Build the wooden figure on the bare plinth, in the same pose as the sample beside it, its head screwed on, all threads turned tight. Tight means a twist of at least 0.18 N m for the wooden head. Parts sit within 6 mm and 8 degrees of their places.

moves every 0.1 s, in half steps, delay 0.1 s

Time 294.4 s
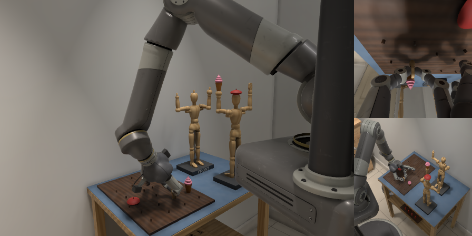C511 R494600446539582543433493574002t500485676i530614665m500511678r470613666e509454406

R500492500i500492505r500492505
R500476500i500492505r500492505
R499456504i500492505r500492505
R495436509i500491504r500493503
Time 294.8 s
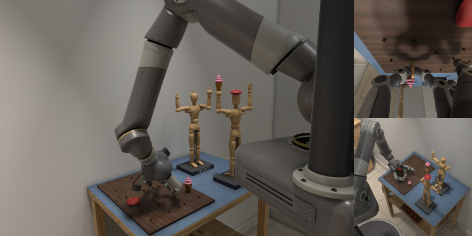C511 R494598446538582543433493574002t500485675i530604671m500511678r470604672e510453406

R493420514e546454498
R490408522i500495502r500497501
R488402526r500497501
R488402526500502500500
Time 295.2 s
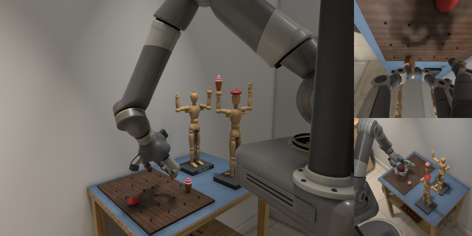C511 R492581449538582543433492574002t500485675i530596675m500511678r470597675e519443404

R488404526
R489404530
R491402531
R493402531
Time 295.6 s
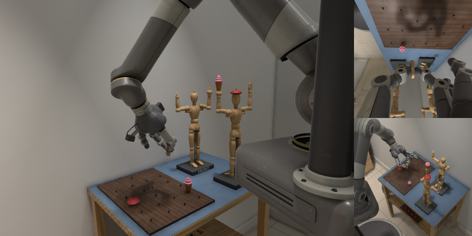C511 R489559455538582543433492574002t500485675i530595676m500511678r470594676e530434401

R495404532
R500406534
R505408538
R512410543
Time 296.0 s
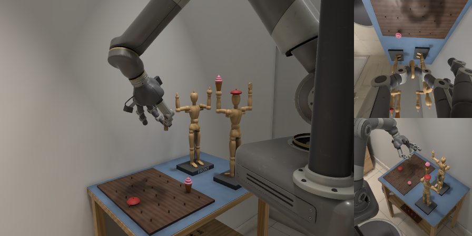C511 R488538462538582543433492574002t500485675i530595676m500511678r470594676e538428397

R523416549
R534424559502502501500
R535436568
R532450580
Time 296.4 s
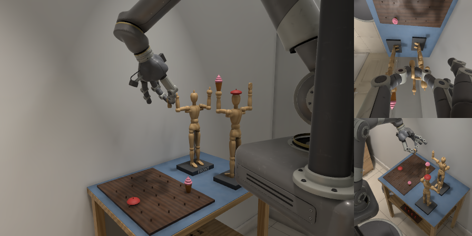C511 R494517475538582543434492574002t500485675i530595676m500511678r470594676e546424396

R520462584
R510472583
R503480573
R502486563
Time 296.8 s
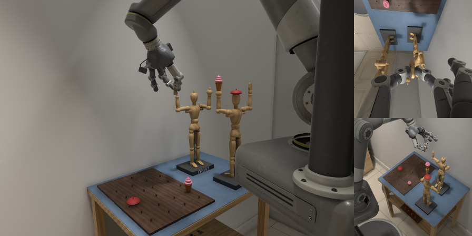C511 R498510491538582542434492575002t500485675i530595676m500511678r470594676e545426401

R505494551
R505498538
R506500525
R503500514
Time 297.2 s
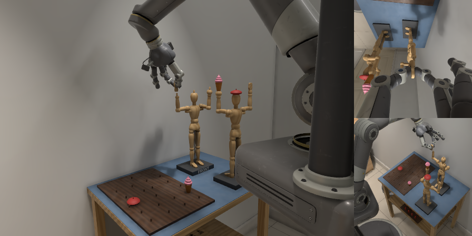C511 R498508502538582542434492575002t500485675i530595676m500511678r470594676e542429407

R502500505
hold
hold
R498504499503502499500
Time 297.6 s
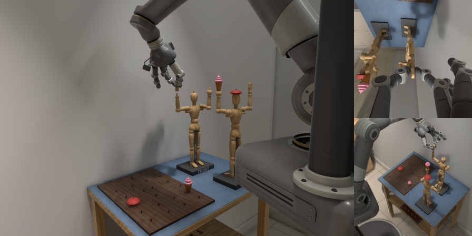C511 R499508504538582543434492575002t500485675i530595676m500511678r470594676e542430408

R498506499505502498500
R498508499
R501508498
R502508501
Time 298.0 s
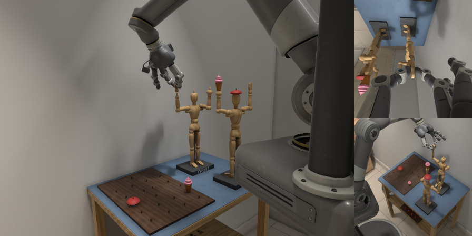C511 R499510504539581544434491575002t500485675i530595676m500511678r470594676e541430407

R500508500
R500510500
R500510500
R500510500
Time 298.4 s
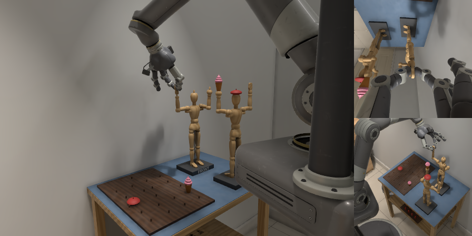C511 R499512504539580544434491575002t500485675i530595676m500511678r470594676e541430408

R500508500
R500506500
hold
hold
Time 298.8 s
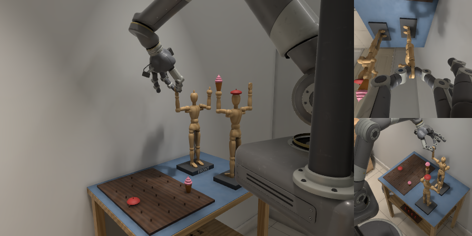C511 R499513504539581544434491575002t500485675i530595676m500511678r470594676e541431408

hold
R503498499
R503498497
R504500495
hold
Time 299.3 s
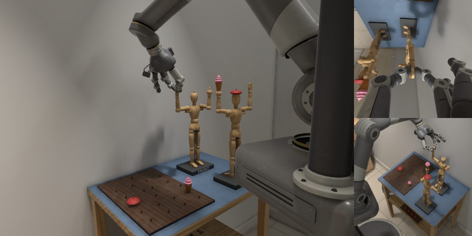C511 R499513504539581544434491575002t500485675i530595676m500511678r470594676e541430408

R501500498
hold
hold
R503500499
R503500497
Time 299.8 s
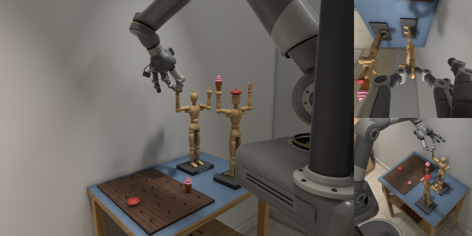C511 R499513503539581544434491575002t500485675i530595676m500511678r470594676e541430407

hold
R501500498
hold
hold
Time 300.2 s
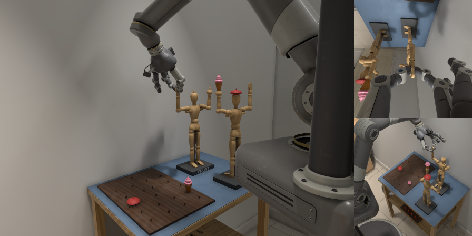C511 R500513503539581544434491575002t500485675i530595676m500511678r470594676e542430407

hold
R499500502
R499500504
R499500502
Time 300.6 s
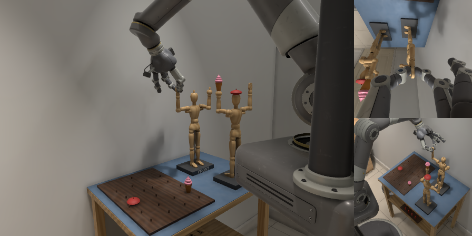C511 R500513503539581544434491575002t500485675i530595676m500511678r470594676e541430407

hold
hold
R501500498t500510496m500486494
R503500497
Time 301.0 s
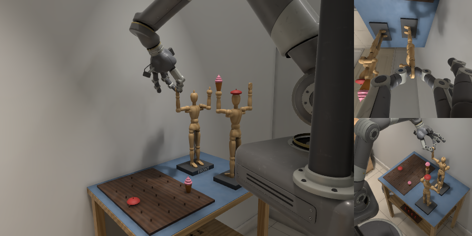C511 R499513503539581544434491575002t500485675i530595676m500511678r470594676e541430407

hold
hold
R501500498
hold
hold
